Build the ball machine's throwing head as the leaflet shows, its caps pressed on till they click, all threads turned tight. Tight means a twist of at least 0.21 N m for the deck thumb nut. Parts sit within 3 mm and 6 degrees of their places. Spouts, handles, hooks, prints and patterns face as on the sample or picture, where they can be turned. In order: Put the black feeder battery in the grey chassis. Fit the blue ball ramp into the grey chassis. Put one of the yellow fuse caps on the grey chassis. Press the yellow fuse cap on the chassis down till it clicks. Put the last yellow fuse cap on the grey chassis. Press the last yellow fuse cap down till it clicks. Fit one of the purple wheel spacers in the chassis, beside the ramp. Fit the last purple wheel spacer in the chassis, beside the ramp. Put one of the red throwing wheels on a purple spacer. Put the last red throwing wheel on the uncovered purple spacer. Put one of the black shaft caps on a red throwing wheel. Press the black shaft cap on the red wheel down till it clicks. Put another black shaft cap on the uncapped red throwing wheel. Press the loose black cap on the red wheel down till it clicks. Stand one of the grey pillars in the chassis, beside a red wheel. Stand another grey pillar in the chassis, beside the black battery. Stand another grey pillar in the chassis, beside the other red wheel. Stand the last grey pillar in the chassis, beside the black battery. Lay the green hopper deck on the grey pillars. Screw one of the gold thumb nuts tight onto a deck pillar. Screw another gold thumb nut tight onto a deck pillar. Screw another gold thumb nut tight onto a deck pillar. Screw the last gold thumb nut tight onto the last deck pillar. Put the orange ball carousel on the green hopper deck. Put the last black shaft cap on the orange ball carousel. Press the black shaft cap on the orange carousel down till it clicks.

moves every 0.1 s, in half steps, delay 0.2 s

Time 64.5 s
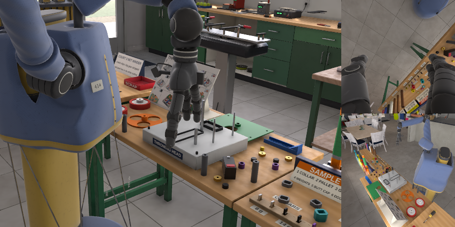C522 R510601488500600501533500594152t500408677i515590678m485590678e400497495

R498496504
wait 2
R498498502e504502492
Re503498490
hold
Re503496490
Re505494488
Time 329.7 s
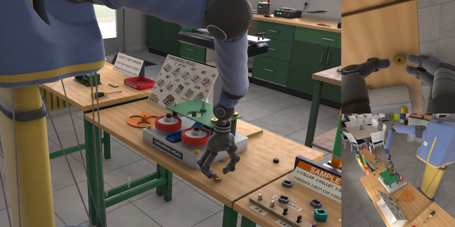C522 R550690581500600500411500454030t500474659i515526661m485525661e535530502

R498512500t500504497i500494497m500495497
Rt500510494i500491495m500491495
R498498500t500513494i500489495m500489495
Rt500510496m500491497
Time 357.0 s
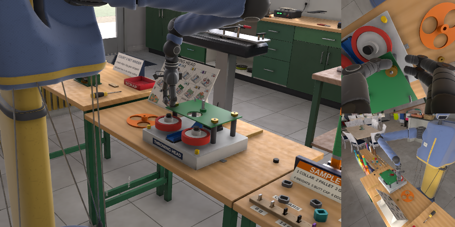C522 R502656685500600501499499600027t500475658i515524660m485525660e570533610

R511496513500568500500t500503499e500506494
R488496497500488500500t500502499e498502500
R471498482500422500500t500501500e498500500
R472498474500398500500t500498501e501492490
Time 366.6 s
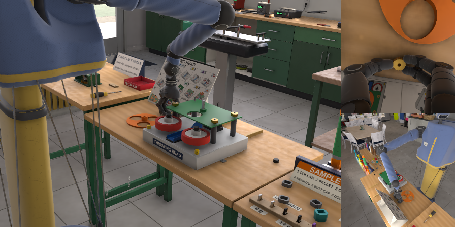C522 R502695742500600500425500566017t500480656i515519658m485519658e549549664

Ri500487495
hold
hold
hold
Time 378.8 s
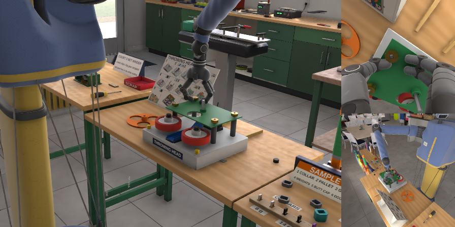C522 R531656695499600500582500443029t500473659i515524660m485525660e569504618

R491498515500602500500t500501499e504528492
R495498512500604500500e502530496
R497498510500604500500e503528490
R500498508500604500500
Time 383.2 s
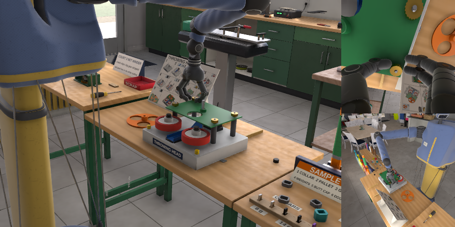C522 R529656699500600500412499547029t500473658i515524660m485525660e571524609

R509496512500402500500
R503498512500402500500e499478518
R499496514500400500500e497476524
R493496512500398498500
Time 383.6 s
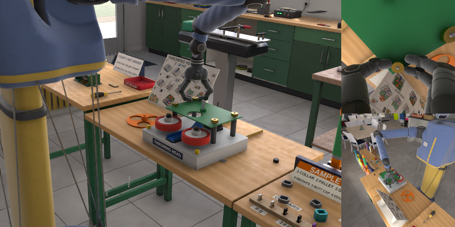C522 R532656700499600500402499478029t500473658i515524660m485525660e570519613

R488496509500396498500e497476520
R484498503500394500500e497474518
R484496499500394500500e497470516
R484496495500396500500
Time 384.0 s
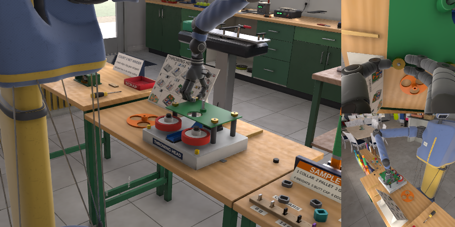C522 R531656702500600500443500418029t500473658i515524660m485525660e569514618

R487498489500398500500
R489498485500398500500e498476502
R495498480500398500500e496472504
R501496482500400500500e498472498
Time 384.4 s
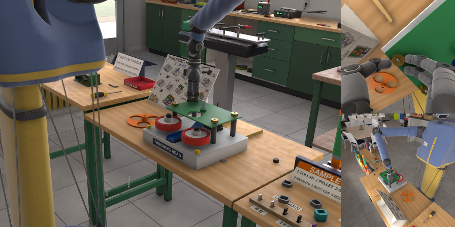C522 R528656700500600500515500401029t500473658i515524660m485525660e569508621

R507496482500400500500e498474496
R513496483500402500500e498474496
R519498487500402500500e498474496
R526496497500404500500e496474502
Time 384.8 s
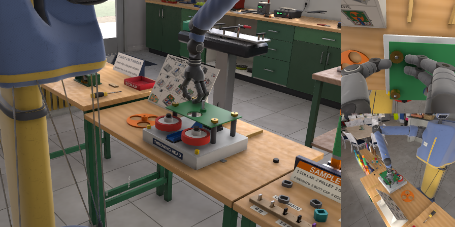C522 R529656696500600500577500436029t500473658i515524660m485525660e568501621

R528498504500402500500e494474508
R518496507500444500500
R498496504500520500500
R482498499500576500500t500501500
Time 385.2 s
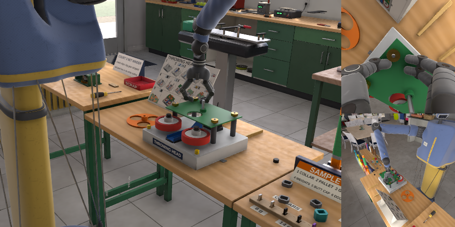C522 R535656696500600500600500500030t500472659i515524660m485525660e567496622

R478498501500596498500e507534488
R478498505500602498500t500502499e506532494
R479498511500602500500e506534492
R485498513500602500500e505536490
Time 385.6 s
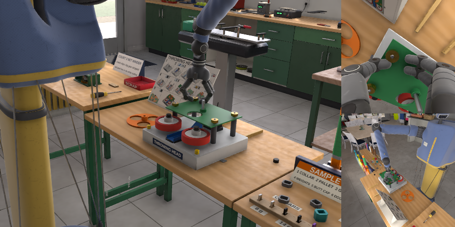C522 R532656695500600500588500452030t500472659i515524660m485525660e568501620

R489498515500600500500e504534494
R495496514500602500500t500502500e504532492
R497496512500604500500e504530492
R501498510500604500500e505530486
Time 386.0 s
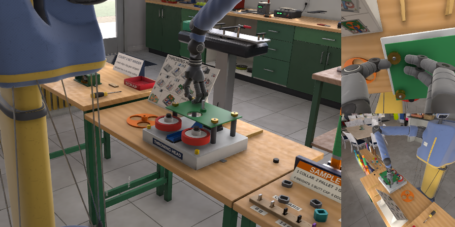C522 R529656698500600500535500406030t500473659i515524660m485525660e569507619

R502498506500604500500t500503499e505534482
R502500502500604500500
R502498500500604500500t500504498
R502498496500604500500e503528482
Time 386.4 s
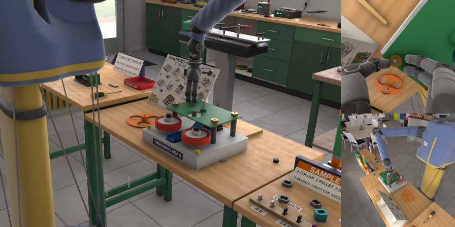C522 R529656701500600500455500411030t500472659i515524660m485525660e570514617

R498500492500604500500t500505498
R494498492500606500500e503528480
R490498493500604500500t500506498e503530480
R486498495500602500500e501530486
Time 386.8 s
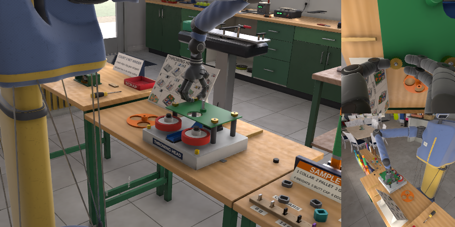C522 R530656700500600500407500464031t500471659i515524660m485525660e570519613

R484500497500600500500t500507497e501526488
R482498503500598500500
R480498507500600500500t500507497
R481498511500600500500
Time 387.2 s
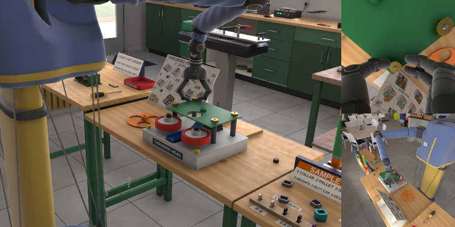C522 R529656699500600500406500534030t500472659i515524660m485525660e570523611

R483498515500600500500t500507497e498526504
R487496521500598500500e497520512
R491496525500600500500e495522516
R496496526500602500500e495528512
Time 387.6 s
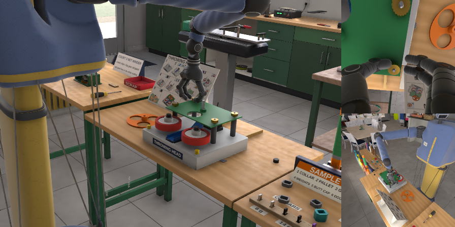C522 R527656702500600500451499587029t500473659i515524660m485525660e570529612

R504498528500604498500e497524510
R512496527500606498500e496524508
R517496525500606500500e496524504
R523496521500608500500e498524496
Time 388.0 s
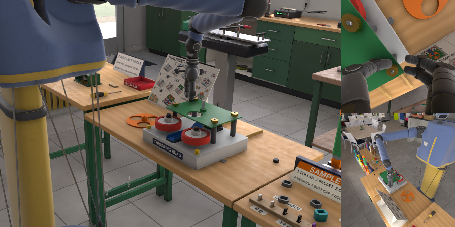C522 R527656706500600500522500598028t500474658i515524660m485525660e569533614

R523498515500598500500e498522494
R502498506500528500500t500503499e500508496
R474498494500444500500t500500501
R463496482500400498500t500498501
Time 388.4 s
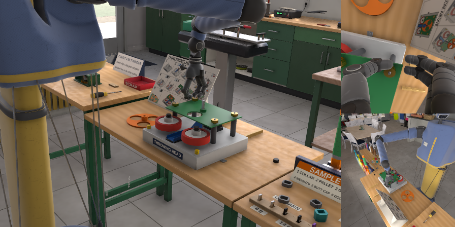C522 R531656710500600500573500568024t500478657i515524660m485525660e569537615

R469496476500392498500t500497501e504480494
R482496473500396500500t500496501e505474486
R492498470500398500500
R498498472500400500500
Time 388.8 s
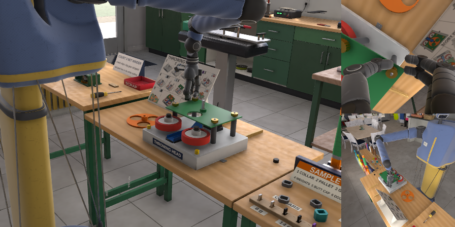C522 R525656706501600500513500599026t500476658i515524660m485525660e569532614

R505498476498402500500e505482480
R509496479498404500500e505476482
R513496485500404500500e503476484
R516498491500404500500e502478492
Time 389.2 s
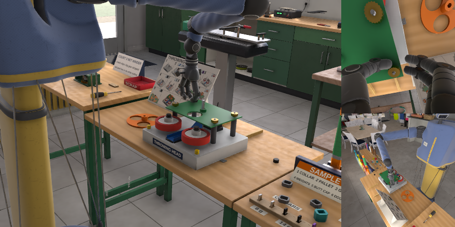C522 R526656700500600500445500583028t500474658i515524660m485525660e570528610

R516498495500404500500e502478494
R514496501500404500500e500478502
R512496505500404500500e500478504
R511498509500404498500e499480512
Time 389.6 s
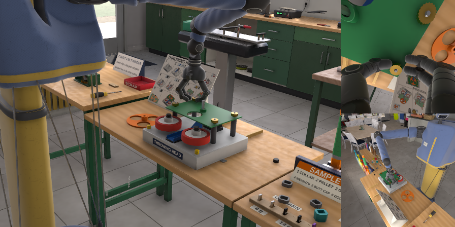C522 R530656698500600500402500520028t500474658i515524660m485525660e571523610

R507498510500402498500
R501498512500400500500
R497496512500398500500
R493496512500402500500e497472522
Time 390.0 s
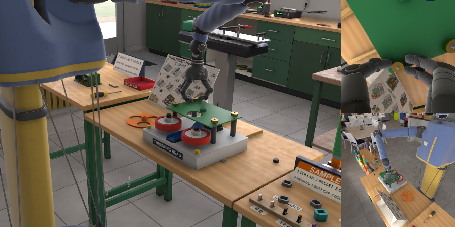C522 R532656700500600500409500459028t500474658i515524660m485525660e570519613

R492496506500434500500
R496496502500472498500
hold
hold
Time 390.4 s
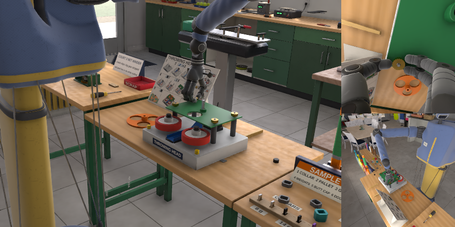C522 R531656702500600500445500417028t500474658i515524660m485525660e570514617

R496500500500504500500t500504500i500497500m500497500
R496502502500508502500t500505500i500490500m500489500
R494502502500516500500i500495500m500490500
R494500500500526500500t500498500i500495500m500495500
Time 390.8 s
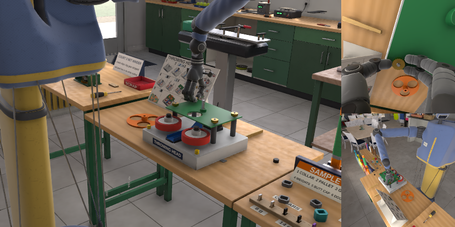C522 R531656702500600500444500417022t500477658i515521660m485522660e570515617

R496498500500554500500t500501499i500497499m500499499
R498498500500584500500t500509495i500492496m500495496e503524484
R498498500500598500500t500517491i500488493m500489493
R498498500500602500500t500518490i500486492m500488493
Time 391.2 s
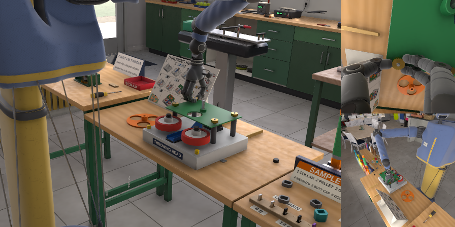C522 R531657702499600500417500444018t500477658i515518660m485516659e570518615

R496496500500602500500t500518491i500485493m500488495e501524486
R496496500500602500500
R496496500500602498500
R496496500500604498500e499528490
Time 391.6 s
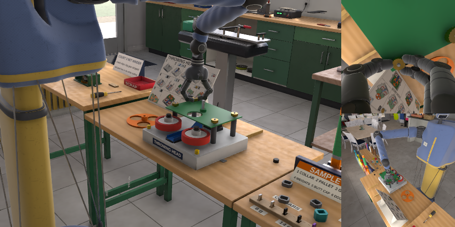C522 R532657702499600501400499504015t500479658i515518659m485514658e570523612

R496498502500604500500
R498498504500598500500t500516491i500491495
R498498502500576500500t500515491m500488494e500516492
R500496504500552500500t500515492i500494497
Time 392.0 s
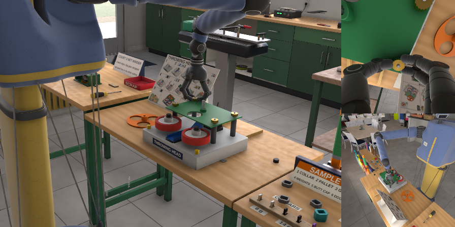C522 R531657701500600501428499570015t500478658i515514659m485517659e570529609

R502496506500540500500t500514492i500496498
R502496506498536500500
R504496506498536500500i500498499
R504496506500534500500
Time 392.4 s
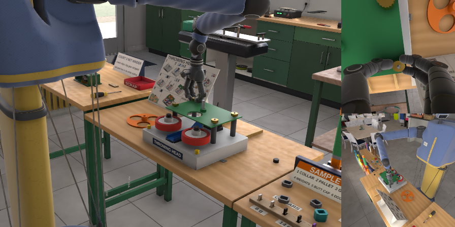C522 R531657701500600501461499592014t500479658i515511658m485520660e570531609

R506496506500524500500
Rt500513493i500501500m500484493
hold
Ri500502501
